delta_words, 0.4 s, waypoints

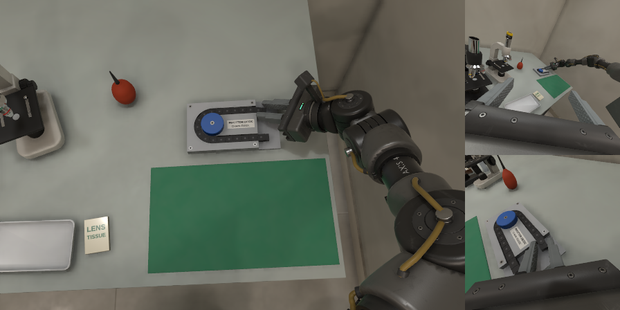R 41 713 342, -74 57 35, 43 0 90, 21. L -576 448 -50, 75 19 63, 66 -21 -72, 110. Camera 733, -4 95 32, 100 4 0

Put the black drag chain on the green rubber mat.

R up 1 close 21 L right 0
